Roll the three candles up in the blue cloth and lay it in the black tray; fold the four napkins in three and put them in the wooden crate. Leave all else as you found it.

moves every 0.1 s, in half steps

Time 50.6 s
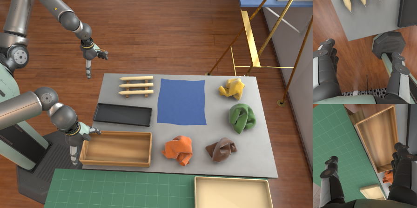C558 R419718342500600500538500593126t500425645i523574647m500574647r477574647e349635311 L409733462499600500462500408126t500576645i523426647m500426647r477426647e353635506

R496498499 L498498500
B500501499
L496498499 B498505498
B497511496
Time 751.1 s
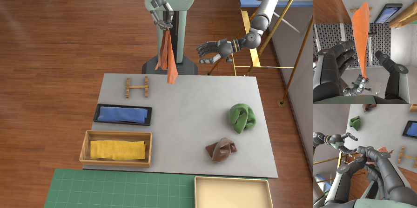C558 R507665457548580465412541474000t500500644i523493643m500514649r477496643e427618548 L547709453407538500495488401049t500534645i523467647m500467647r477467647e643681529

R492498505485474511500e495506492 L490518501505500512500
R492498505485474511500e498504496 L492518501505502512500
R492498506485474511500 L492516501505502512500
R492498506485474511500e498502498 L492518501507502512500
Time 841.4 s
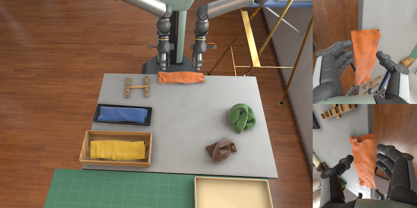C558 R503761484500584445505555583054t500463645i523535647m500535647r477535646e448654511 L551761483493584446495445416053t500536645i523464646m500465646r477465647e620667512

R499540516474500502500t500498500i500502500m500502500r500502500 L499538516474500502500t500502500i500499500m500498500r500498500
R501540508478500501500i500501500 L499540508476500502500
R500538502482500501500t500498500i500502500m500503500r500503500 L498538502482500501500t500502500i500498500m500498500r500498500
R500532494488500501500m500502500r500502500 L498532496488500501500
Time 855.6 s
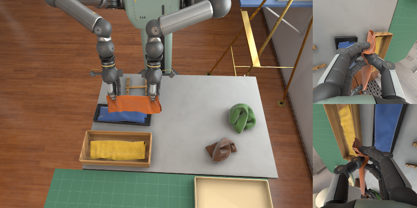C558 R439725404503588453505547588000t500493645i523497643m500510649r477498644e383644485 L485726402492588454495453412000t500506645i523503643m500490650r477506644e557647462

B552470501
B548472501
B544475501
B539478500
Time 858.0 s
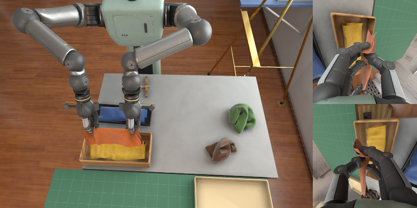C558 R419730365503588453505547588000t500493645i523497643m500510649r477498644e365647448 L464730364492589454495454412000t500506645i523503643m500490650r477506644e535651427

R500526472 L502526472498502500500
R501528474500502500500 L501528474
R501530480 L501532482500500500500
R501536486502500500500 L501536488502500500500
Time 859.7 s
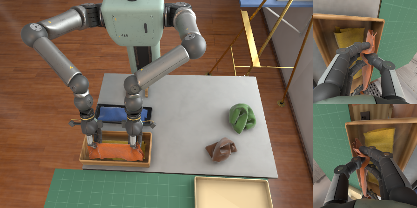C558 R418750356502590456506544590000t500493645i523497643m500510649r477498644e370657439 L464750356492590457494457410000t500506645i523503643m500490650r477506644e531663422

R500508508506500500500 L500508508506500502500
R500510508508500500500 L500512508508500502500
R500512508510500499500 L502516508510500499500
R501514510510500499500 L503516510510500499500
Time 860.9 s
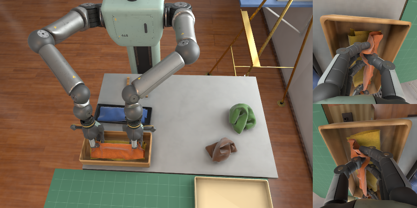C558 R419759361504598479507520598000t500493645i523497643m500510649r477498644e376662435 L464760360493598480494479402000t500506645i523503643m500489650r477506644e525669421

R500508504510500499500 L500510504510500499500
R500506504508500500500 L500508504508500500500
R502504504508500500500 L502506504508500500500
R502504504506500500500 L502502504506500500500
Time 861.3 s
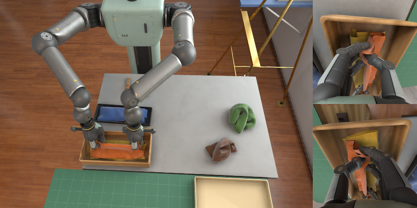C558 R419760361505599485507514599000t500493645i523497643m500510649r477498644e379663433 L464761361494599486494485401000t500506645i523503643m500489650r477506644e522671420

hold
hold
hold
R500498502t500514493i500501500m500485494r500499499 L502498502t500487493i500499500m500517493r500501499
Rt500508496i500504502m500489496r500502501 L502498500t500492496i500497501m500512494r500496501
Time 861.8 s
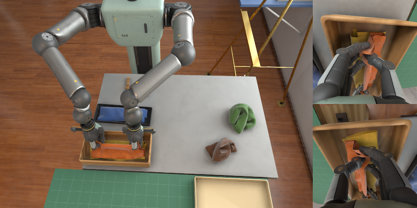C558 R419761361505599486507513599000t500493645i523497643m500510649r477498644e379664433 L464762361494599487494487401000t500506645i523502643m500489650r477505644e521671420

R500498500t500499499i500511503m500497497r500510502 L502498498t500502499i500490503m500504496r500488502
R500498500t500499500i500509503r500508502 Lt500501500i500493503m500505497r500490503
R500496498502500500500t500495500i500509502m500500497r500509502 L502498498502500500500t500505501i500492503m500503497r500489502
R500496498t500497500i500504501m500498498r500504501 L502496498i500496501m500504497r500495501
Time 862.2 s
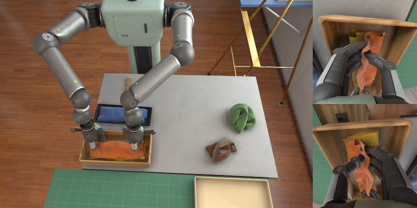C558 R419761361505599487507513599001t500491645i523506646m500509647r477507646e380664432 L464762360494599488494487401000t500508645i523495646m500490648r477495646e520671420

R500496498t500494500i500505500m500502498r500505500 L502496498t500507500i500494500m500500497r500494500
R500494500t500498500i500502500m500501500r500502500 L502494500t500504500i500498500m500501498r500498500
R500490502t500496500i500505500m500505501r500505500 L500490502t500505500i500496500m500496500r500495500
R500486504498500502500t500498500i500503500m500503501r500503500 L500486504t500502500m500497501r500497500
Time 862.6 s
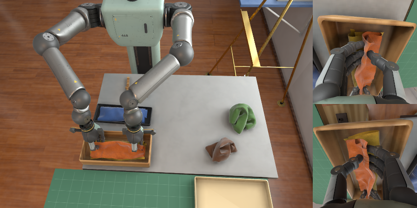C558 R418760360505599487507513599008t500486645i523512646m500512646r477512646e381663432 L464760360494599488494488401006t500514645i523490646m500490645r477489646e519671420

R500486504t500495500i500506500m500506500r500505500 L502484504498500500500t500504500i500494500m500494501r500494500
R502484504498500500500t500498500i500502500m500502500r500502500 L502484506t500501500i500497500m500497501r500498500e498488502
R502484506t500496500i500504500m500504500r500504500 L502486506498500500500t500504500i500495500m500495501r500495500
R500484506496500500500t500493500i500506500m500507500r500507500 L500486508496500500500t500507500i500493500m500493500r500493500
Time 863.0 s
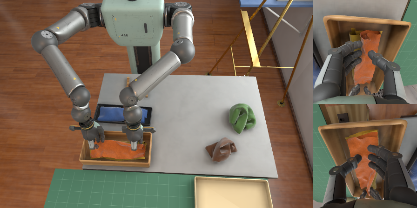C558 R418757361504599486507514599015t500483645i523516646m500516646r477516646e380662433 L464758360494599486493486401014t500517645i523485646m500485647r477485646e520668421

R500486508i500506500 L500488508m500493500
R503486510496500500500t500499500i500501500m500501500r500501500 L503486510496500500500t500501500i500499500m500499500r500499500
R503488510496500500500t500498500i500502500m500502500r500502500 L503486510496500500500t500502500i500498500m500498500r500498500
R501488510496500500500t500498500i500502500 L501488510496500500500t500502500i500498500m500498500r500498500
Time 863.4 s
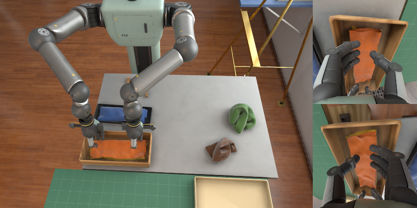C558 R419754362504598483506517598024t500479645i523520646m500520646r477520646e377660435 L464755362494598483494483402023t500521645i523480646m500481647r477480646e523666421

R501486510496500500500 L501488510496500500500
R501486510496500500500 L503488510496500500500
R502488508496500500500 L503488510496500500500t500501500i500499500m500499500
R502490508 L502488508
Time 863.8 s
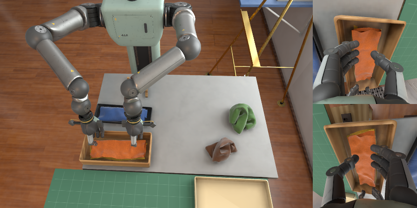C558 R419752364504598480506520598027t500477645i523521647m500521646r477521646e375658436 L464753363494598481494480402027t500523645i523478646m500479647r477479646e526664422

R502492508498500500500 L500490506498500500500
R500492504 L500494506
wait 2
L502498502
hold
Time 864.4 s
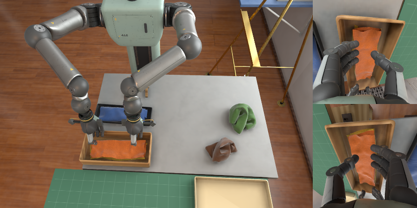C558 R419751364504598479507520598027t500477645i523522647m500521646r477521646e374657437 L464752364494598480494480402027t500523645i523478646m500478647r477479646e526663422

R500496504i500501500m500501500r500501500 L502496502t500501500i500499500m500499500r500499500
R500486506 L506486504498496500500
R503472510498500496500t500499500 L510474507498494500500t500502500i500499500m500499500r500498500
R503456514498500494500e489480515 L519458511498492500500t500502500i500498500m500498500r500498500
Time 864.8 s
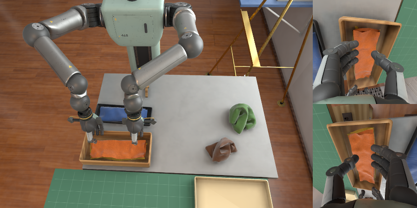C558 R419748365505598479507521598028t500477645i523522647m500522646r477522646e373656438 L466749364494598479496479402029t500524645i523477647m500478647r477478646e528662423

R503446514500500492500t500498500i500501500m500501500r500501500e487476519 L525446511498488502500i500499500
R503442516499500488500t500499500e477482519 L535446510498484502500t500503500i500497500m500496500r500497500e525460517
R503450516499500484500t500498500i500502500m500502500r500502500e467492522 L549456509496482500500t500501500i500499500m500499500r500499500e529458518
R501462514499502478500t500499500e457504524 L562470507496480500500t500504500i500496500m500496500r500496500e543474516
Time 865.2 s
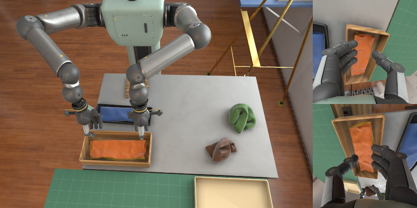C558 R420736368515596478509521597031t500475645i523524647m500524646r477523646e367652444 L475738366496597476509476403034t500526645i523475647m500475647r477475646e534654426

R503474512499502474500t500498500r500502500 L572486504498478502500t500501500i500499500m500499500r500499500
R503480510499500472500i500501500m500501500 L578492504496476502500t500504500i500496500m500496500r500496500e555492515
R503482512498500472500i500501500m500502500 L578492504496478502500t500501500i500499500m500499500r500499500e549482521
R501482514498502472500t500499500i500501500r500501500 L578490504496478500500t500504500i500496500m500496500r500496500e545484522
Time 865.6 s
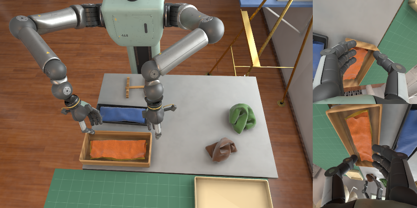C558 R420732370535591476514520597034t500473645i523525647m500525646r477525646e355655450 L491736366499596473525474407039t500529645i523472647m500472647r477472647e547650430

R501482512497502472500t500498500i500502500r500502500 L576490504496478500500t500501500i500499500m500499500r500499500e547494518
R501482512497500472500m500501500 L576492504496478500500t500504500i500496500m500496500r500496500e549502517
R503482512498500472500m500501500 L578494504496476502500t500501500i500499500m500499500r500499500e547504518
R503482512498500472500t500499500i500501500m500501500r500501500 L578494504496476502500t500504500i500496500m500496500r500496500
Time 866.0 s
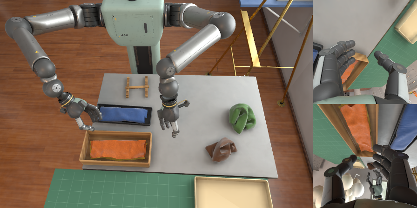C558 R420728372550583475519518597037t500472645i523526647m500526646r477527646e345662456 L506735366503595470539472413045t500532645i523470647m500469647r477469647e558650435

R503482512499500474500t500499500i500501500m500502500r500501500 L576494502496478500500t500501500i500499500m500499500r500499500
R501484512498502472500t500498500i500502500r500501500 L578498500496478500500t500505500i500496500m500496500r500496500
R501486512499502472500r500501500 L576500500496478500500t500502500i500499500m500499500r500499500
R501488512496500470500m500501500r500501500 L576504498498478500500t500505500i500496500m500496500r500496500
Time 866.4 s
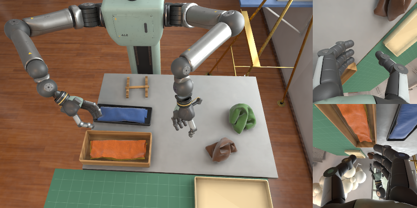C558 R421724374567569473524515596040t500470645i523528647m500528647r477528646e338669462 L525734366508595468555469422050t500535645i523467647m500467647r477467647e568651440

R503488514496500470500t500499500i500501500m500501500r500502500 L576506496496478502500t500501500i500499500m500499500r500499500
R501490514498502470500t500499500m500501500 L576510494496478502500t500504500i500496500m500496500r500496500e529510516
R501490514498502470500t500499500i500501500m500501500 L576512492496478500500t500501500i500499500m500499500r500499500
R499490512498500468500t500499500i500501500m500501500 L576514492496478500500t500505500i500496500m500496500r500496500
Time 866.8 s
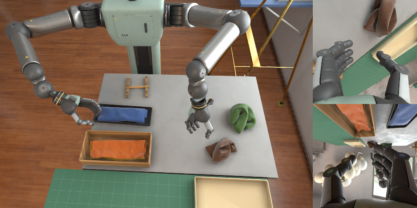C558 R421722377581552471528511596042t500470645i523529647m500529647r477529647e332677469 L541737364512594468568468433055t500537645i523464647m500464647r477464647e575654444

R499492512496500468500t500498500i500501500m500501500r500501500 L576516492496478500500t500502500i500499500m500499500r500499500
R501492512496502470500i500501500m500501500 L576514490496480500500t500505500i500496500m500496500r500496500
R501492514498502470500i500501500m500501500r500501500 L574514490496480500500t500501500i500498500m500499500r500499500
R499492514498500470500i500501500m500501500r500501500 L572518490496478500500t500504500i500495500m500496500r500495500
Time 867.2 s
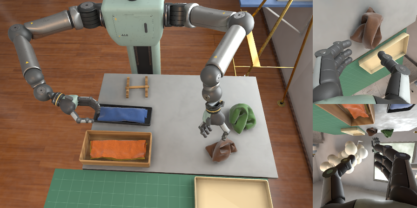C558 R421720379590532469530506595044t500468645i523530647m500530647r477530647e328685475 L558741361517593468578467446061t500540645i523461647m500461647r477462647e581658446

R499494512496500470500i500501500m500501500 L566522490496480500500t500501500i500498500m500498500r500498500
R501494510497502474500 L551536485496486500500t500505500i500496500m500495500r500495500e504518496
R501496510499502480500 L537550482t500507500i500493500m500493500r500493500
R500496508499500484500 L523554481t500510500i500490500m500490500r500490500e497540480
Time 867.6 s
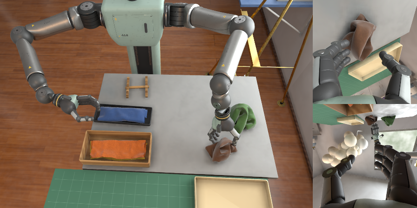C558 R421719381594515468532502595045t500468645i523530647m500530647r477530647e326691478 L568750357519593468582467453072t500545645i523455647m500455647r477455647e583662446

R500498506499500488500 L515554483r500493500e497544480
R500498506499500490500 L509544485i500496500
R500496506498500492500 L506530492
L502512498
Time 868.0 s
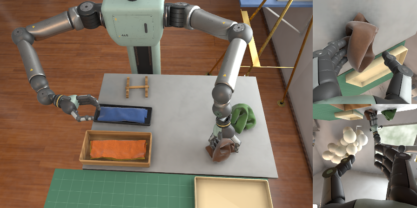C558 R421719382594509468532501595045t500468645i523530647m500530647r477530647e326693479 L569759354519593468582467453084t500551645i523450647m500450647r477450647e582669443

L502502502
hold
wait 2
L498500502t500498500i500501500m500501500r500502500
Lt500494500i500505500m500505500r500505500
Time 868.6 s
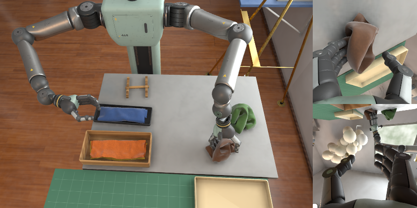C558 R421719382594509468532501595045t500468645i523530647m500530647r477530647e326693479 L569759354519593467582467453083t500551645i523450647m500450647r477451647e582669443

L496500502
Lt500497500i500505500m500505500r500505500
L498500504i500505500m500505500r500505500
L498500504t500499500i500505500m500505500r500505500
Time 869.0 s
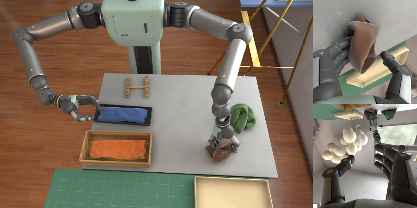C558 R421719382594509468532501595045t500468645i523530647m500530647r477530647e326693479 L569759354519593467582466453073t500547645i523457647m500456647r477457647e582670443

L498500504t500498500i500505500m500505500r500505500
L496500504t500497500i500505500m500505500r500505500
Lt500497500i500505500m500505500r500505500
L498500504t500496500i500505500m500505500r500505500
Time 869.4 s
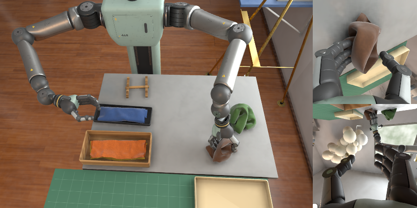C558 R421719382594509468532501595045t500468645i523530647m500530647r477530647e326693479 L568759355519593467582466453066t500545645i523461647m500461647r477462647e582670443

L498500504t500496500i500505500m500505500r500505500
L498500504t500496500i500505500m500505500r500505500
L496500502t500495500i500505500m500505500r500505500
L496500502t500495500i500505500m500505500r500505500
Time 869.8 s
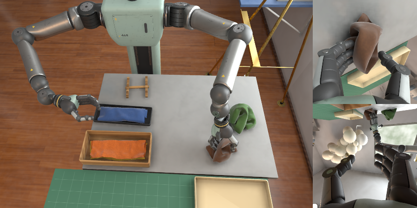C558 R421719382594509468532501595045t500468645i523530647m500530647r477530647e326693479 L568760355519593467582466453055t500540645i523468647m500467647r477468647e582670443

L498500504t500495500i500505500m500505500r500505500
L498500504t500495500i500505500m500505500r500505500
L498500504t500495500i500506500m500505500r500505500
Lt500495500i500506500m500506500r500505500
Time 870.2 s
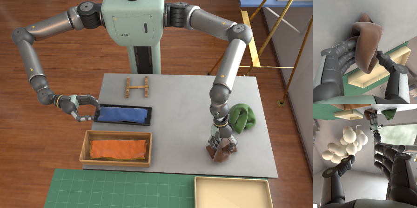C558 R421719382594509468532501595045t500468645i523530647m500530647r477530647e326693479 L567760355519593467582466453044t500535645i523474647m500473647r477474647e582670443

Lt500494500i500506500m500506500r500505500
Lt500494500i500506500m500506500r500505500
Lt500494500i500506500m500506500r500505500
Lt500494500i500506500m500506500r500505500
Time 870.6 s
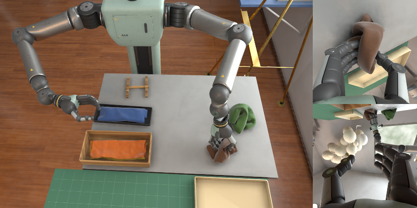C558 R421719382594509468532501595045t500468645i523530647m500530647r477530647e326693479 L567760355519593467582466453031t500529645i523481647m500480647r477479647e582670443

Lt500494500i500506500m500506500r500505500
Lt500494500i500506500m500506500r500505500
Lt500494500i500506500m500506500r500505500
Lt500494500i500506500m500506500r500505500
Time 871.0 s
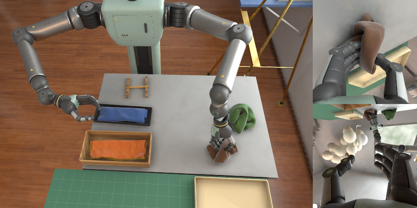C558 R421719382594509468532501595045t500468645i523530647m500530647r477530647e326693479 L567760355519593467582466453018t500522645i523487647m500487647r477485647e582670443

L498498502t500494500i500506500m500506500r500505500
Lt500494500i500506500m500506500r500505500
Lt500494500i500506500m500506500r500506500
Lt500494499i500506499m500506499r500506499
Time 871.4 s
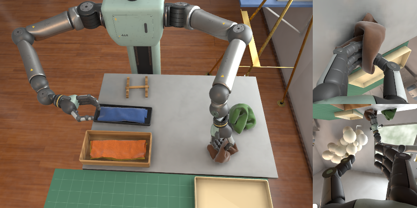C558 R421719382594509468532501595045t500468645i523530647m500530647r477530647e326693479 L567760355519593467582466453005t500516646i523494647m500494647r477491647e582670443

Lt500493499i500506499m500507499r500506499
Li500505500r500505500
Lt500494499r500505500
Lt500499499m500503499r500505500
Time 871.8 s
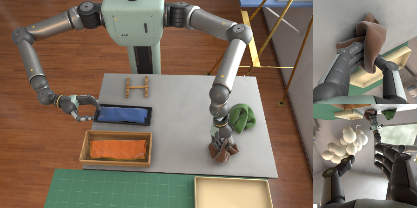C558 R421719382594509468532501595045t500468645i523530647m500530647r477530647e326693479 L567760355519593467582466453002t500514646i523499647m500495648r477496647e582670443

Lt500494498i500503499m500506498r500502499
Lt500487495i500506497m500509496r500505497
Lt500481492i500508496m500512495r500507496
Lt500481491m500512494
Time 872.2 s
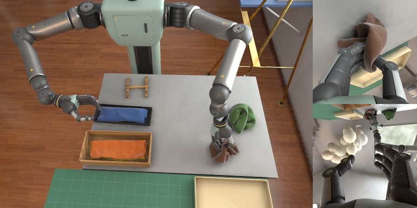C558 R421719382594509468532501595045t500468645i523530647m500530647r477530647e326693479 L567760355519593467582467453001t500513646i523503645m500494648r477500645e582670443

hold
Lm500514494
Li500504497
hold
Li500504498
hold
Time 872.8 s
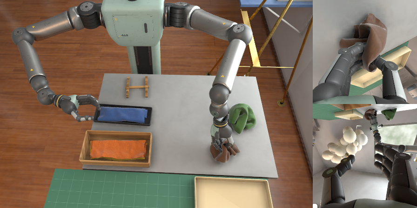C558 R421719382594509468532501595045t500468645i523530647m500530647r477530647e326693479 L567760355519593467582467453001t500511645i523505644m500493649r477501644e582670443

hold
hold
L500484504500502500500
L500466504500504500500
L498446504498506502500
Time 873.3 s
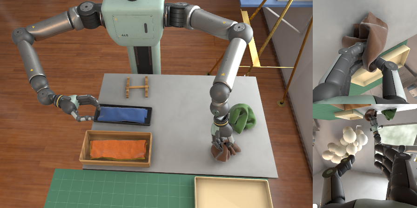C558 R421719382594509468532501595045t500468645i523530647m500530647r477530647e326693479 L567757355519593467581467452001t500511645i523505644m500493649r477501644e583669444

L496432506498510502500
L494418508498512502500
L490412509498512502500e505464520
L480414509496518502500e505464522
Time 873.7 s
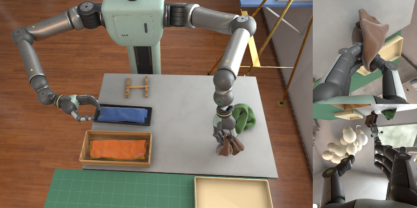C558 R421718382594509468532501595045t500468645i523530647m500530647r477530647e326693479 L566740356514592464577467446001t500511645i523505644m500493649r477501644e585662449

R500500502 L471418512496522504500
L459422512496526504500
L451424513494530504500
L447428515494532506500
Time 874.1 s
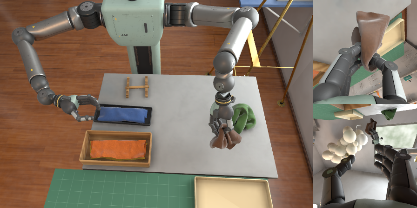C558 R421719382594509468532501595045t500468645i523530647m500530647r477530647e326693479 L558725358506591460568467435001t500511645i523505644m500492649r477501644e587657454

L447428515494530506500
L445428513494530506500
L445428513494530504500e495474510
L443432513494532504500e492474508
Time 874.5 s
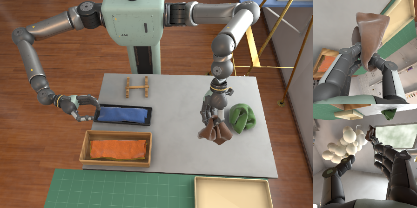C558 R421719382594509468532501595045t500468645i523530647m500530647r477530647e326693479 L545708361491589455551466421001t500510645i523506644m500492649r477501644e588652457

L439436515494530506500
L437442515494528506500t500485493
L433444516494526504500
L429450518494524504500
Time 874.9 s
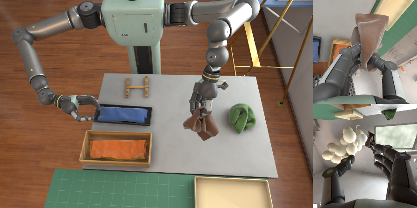C558 R421719382594509468532501595045t500468645i523530647m500530647r477530647e326693479 L531695364478586455535464413000t500510644i523506644m500492649r477502644e586648458

L425454520496524504500
L423456520496524504500e477478491
L421456518494524504500e475478491
L423458518494524504500e475480489
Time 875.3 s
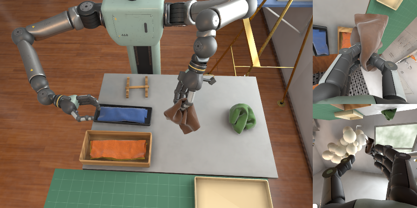C558 R421719382594509468532501595045t500468645i523530647m500530647r477530647e326693479 L514686368467584457520461410000t500509644i523506644m500492649r477502644e581644456

L423458518496524504500e473482487
L423458518496524504500e471482486
L423458520494524504500e469484486
L431462518494522504500e471486488
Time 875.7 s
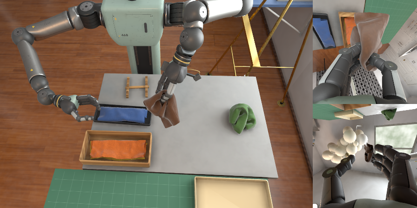C558 R421719382594509468532501595045t500468645i523530647m500530647r477530647e326693479 L497677372458582461504459409000t500509644i523506644m500492649r477502644e575640454

Re502494494 L439466515496518504500e471486488
L453472513498514504500
L466480510498512504500
L482490507
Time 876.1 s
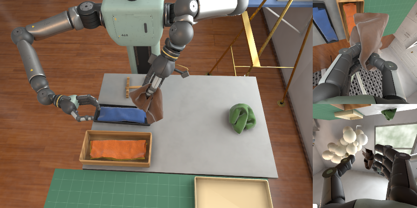C558 R421719382594509468532501595045t500468645i523530647m500530647r477530647e326692479 L485671374451580465495457410000t500509644i523506644m500491649r477502644e571637452

hold
hold
hold
L502498502
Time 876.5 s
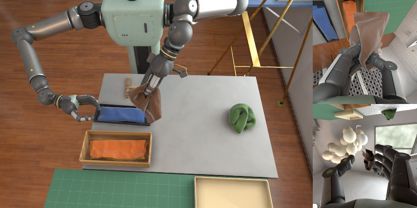C558 R421719382594509468532501595045t500468645i523530647m500530647r477530647e326692479 L484671375450579465494457410000t500509644i523506644m500491649r477502644e570637452

hold
hold
B497502500
B490505500
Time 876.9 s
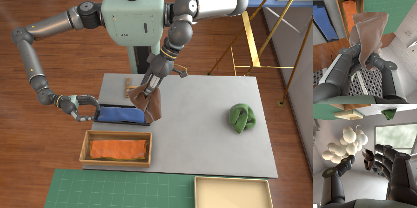C558 R421719382594509468532501595045t500468645i523530647m500530647r477530647e327692479 L484671375451579465494457410000t500509644i523506644m500491649r477502644e571637452

B482510499
L507494510498500500500 B473515499
B465520499
B458523499
